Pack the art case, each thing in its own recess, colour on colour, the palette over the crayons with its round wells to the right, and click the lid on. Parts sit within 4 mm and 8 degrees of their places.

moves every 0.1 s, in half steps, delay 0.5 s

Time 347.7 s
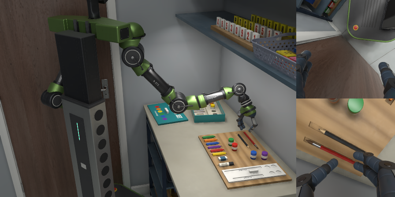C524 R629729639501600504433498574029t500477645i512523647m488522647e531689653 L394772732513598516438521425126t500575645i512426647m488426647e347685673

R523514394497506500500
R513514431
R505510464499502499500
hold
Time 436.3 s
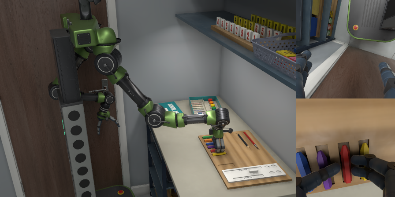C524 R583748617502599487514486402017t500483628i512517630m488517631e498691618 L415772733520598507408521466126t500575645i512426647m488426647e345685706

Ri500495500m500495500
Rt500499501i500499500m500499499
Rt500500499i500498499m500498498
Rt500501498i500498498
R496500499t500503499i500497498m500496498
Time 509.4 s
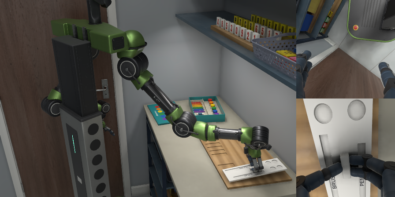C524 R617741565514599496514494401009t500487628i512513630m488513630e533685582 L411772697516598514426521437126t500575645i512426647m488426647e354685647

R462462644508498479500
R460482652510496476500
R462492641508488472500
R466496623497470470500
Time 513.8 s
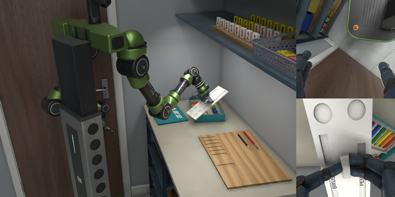C524 R583718714530589534444487582009t500487628i512513630m488513630e505695645 L411772698516598514426521437126t500575645i512426647m488426647e354685648

R483518572470430507500
R484528568472430506500
R486538557473432509500
R491544544474438512500
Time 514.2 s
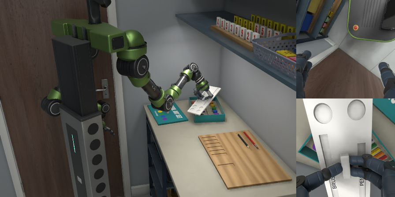C524 R581719726516596522420500560009t500487628i512513630m488513630e509688655 L411772698516598514426521437126t500575645i512426647m488426647e354685648

R495548527477452514500
R498548515483468513500
R497542505
R498526499495492504500t500507497i500492496
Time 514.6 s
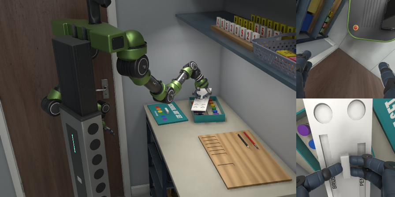C524 R578722737506599510404503527009t500487628i512513630m488513630e511680663 L411772698516598514426521437126t500575645i512426647m488426647e354685648

hold
hold
hold
hold
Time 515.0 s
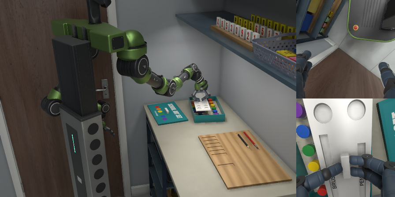C524 R577730741498600498400498502009t500487628i512513630m488513630e514672670 L411772698516598513426521437126t500575645i512426647m488426647e354685648

hold
hold
R499498497
R500498496
hold
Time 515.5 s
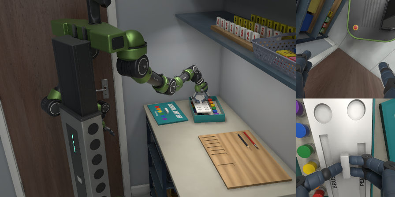C524 R577733741497600496400497499009t500487628i512513630m488513630e515670671 L411772698516598513426521437126t500575645i512426647m488426647e354685648

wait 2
R494500499
R488502500499502497500
R486504500
R488506500
R491508499
R496510500
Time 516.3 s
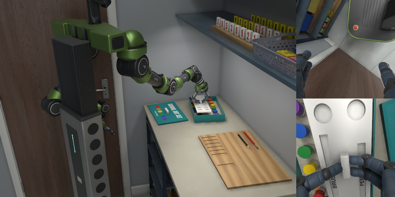C524 R577733741497600496400497499009t500487628i512513630m488513630e515670670 L411772698516598513426521437126t500575645i512426647m488426647e354685648

R497510501
R498510503
R499512502503500499500
R497512501
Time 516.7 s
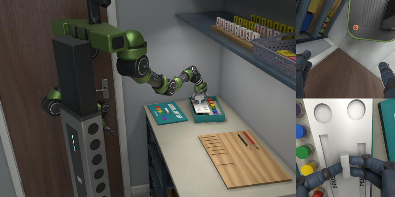C524 R576734741498600496400498500009t500487628i512513630m488513630e514671670 L411772698516598513426521437126t500575645i512426647m488426647e354685648

R497512498504500500500
R495512497504500500500
R495512497504500500500
R495512497
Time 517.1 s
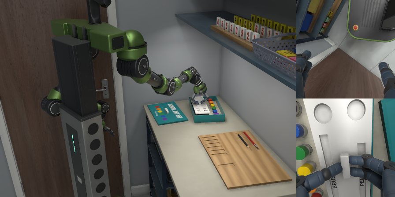C524 R576735742498600496400498500009t500487628i512513630m488513630e514671671 L411772698516598513426521437126t500575645i512426647m488426647e354685648

R497512498503500499500
R498514496
R499514497
R499514497
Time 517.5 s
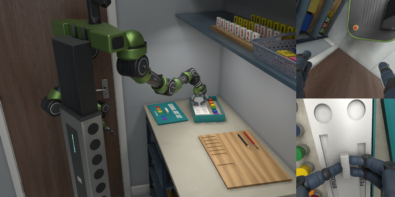C524 R575738742498600498400498500009t500487628i512513630m488513630e513671670 L411772698516598514426521437126t500575645i512426647m488426647e354685648

hold
hold
hold
hold
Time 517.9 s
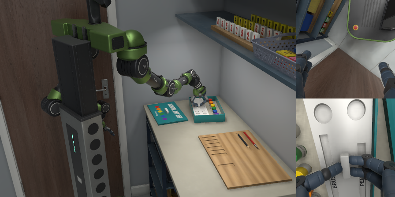C524 R575740742498600499400498500009t500487628i512513630m488513630e513672670 L411772698516598513426521437126t500575645i512426647m488426647e354685648

Rt500504498i500496498m500496498
Rt500500501i500499500m500499500
Rt500498500i500501500m500501500
R499500497t500497500i500503500m500503500
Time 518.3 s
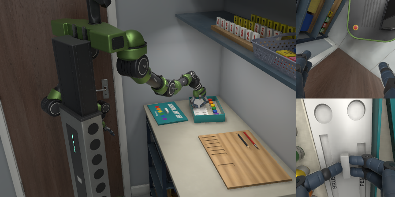C524 R575742742498600499400498500009t500487628i512513630m488513630e513672670 L411772698516598513426521437126t500575645i512426647m488426647e354685648

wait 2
R500490496
R503472492
R514456473
R532448442502498501500
R552452405502496501500t500499501
R568464375502494501500
R579478358501494503500
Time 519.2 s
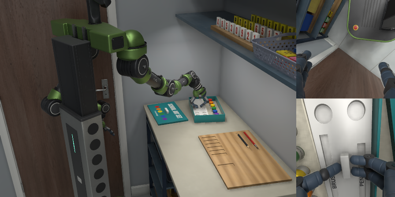C524 R575741742498600499400498500015t500484628i512516631m488516630e513672670 L411772698516598513426521437126t500575645i512426647m488426647e354685648

R584490350499492502500
R585494348499492502500
R585498348499490502500
R585498348499490502500
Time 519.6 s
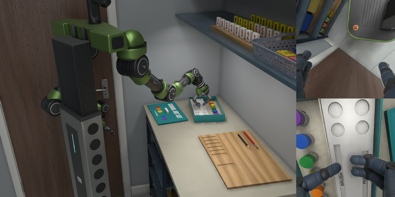C524 R580734734498600500400498499016t500483629i512516631m488516630e513678664 L411772698516598513426521437126t500575645i512426647m488426647e354685648

R585498348499490502500
R586498346501490503500
R586500346501492503500
R582502353499492502500
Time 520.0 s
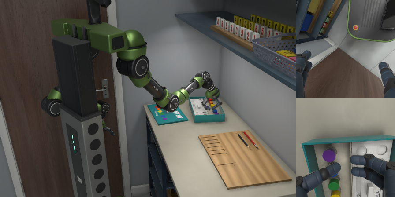C524 R592733711497600500400497495016t500483629i512516631m488516630e516686651 L411772698516598513426521437126t500575645i512426647m488426647e354685648

R576504363500494500500
R564510386
R546514415
R528514447500498500500
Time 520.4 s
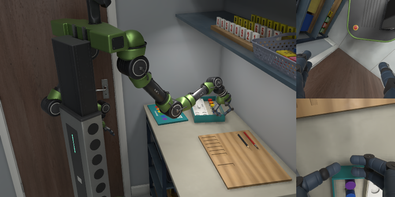C524 R606733688496600500401496490016t500483629i512516631m488516630e520690640 L411772698516598514426521437126t500575645i512426647m488426647e354685648

R514510471
hold
hold
hold
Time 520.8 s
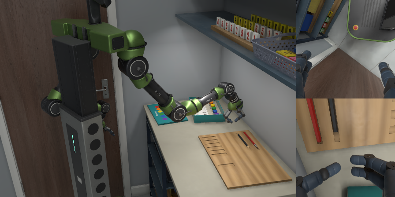C524 R617734668495600500401495487016t500483629i512516631m488516630e525691631 L411772697516598514426521437126t500575645i512426647m488426647e354685648

hold
R497498501
hold
R496498502
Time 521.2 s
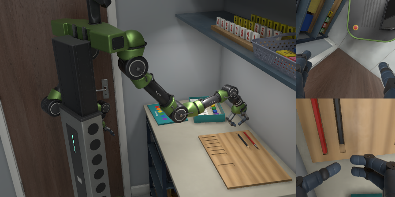C524 R620736663495600500401494486016t500483629i512516631m488516630e526690628 L411772697516598514426521437126t500575645i512426647m488426647e354685648

R496498502
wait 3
B499499500
B495492500
B488478500
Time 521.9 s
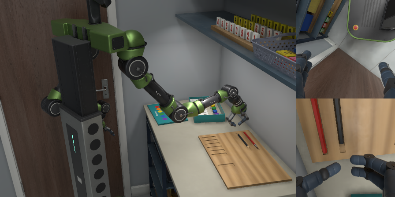C524 R620736663495600500401495486016t500483629i512516631m488516630e526690628 L411772698516598514426521437126t500575645i512426647m488426647e354685648

B480464500
B475456501
B474456501
B479464500
B487478500
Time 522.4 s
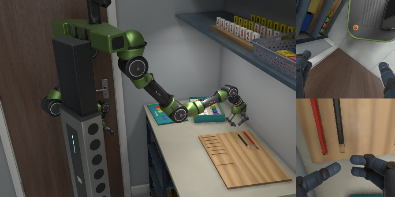C524 R620736663495600499401495486016t500483629i512516631m488516630e526690627 L411772697516598513426521437126t500575645i512426647m488426647e354685647

hold
hold
hold
hold
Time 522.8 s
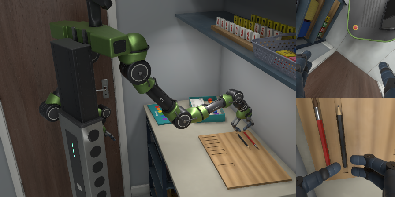C524 R623736644495600500401495486016t500483629i512516631m488516630e530691609 L414772678516598514426521437126t500575645i512426647m488426647e357684629

hold
hold
hold
hold
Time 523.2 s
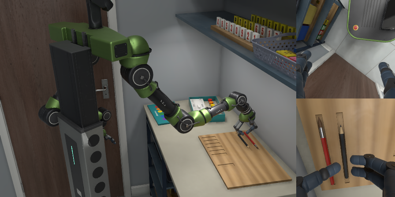C524 R624735638495600500401495486016t500483629i512516631m488516630e531690603 L416772671516598514426521436126t500575645i512426647m488426647e360685621

hold
hold
hold
hold
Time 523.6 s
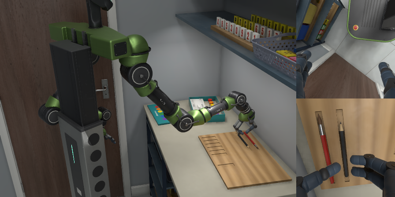C524 R624736638495600500401495486016t500483629i512516631m488516630e531690603 L415772672516598514426521436126t500575645i512426647m488426647e359685622

hold
R498514499t500501500i500499500m500499500
R500530500t500503498i500497499m500498499
R500550500t500501500i500499500m500499500
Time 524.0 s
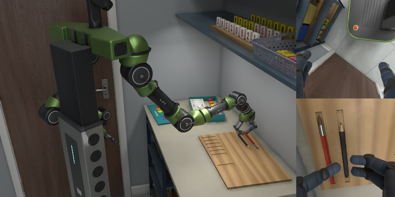C524 R624736639495600499401495486016t500483629i512516631m488516630e531690603 L416772672516598514426521436126t500575645i512426647m488426647e359685622

R498562499
R498560499
R498552499
R498538499
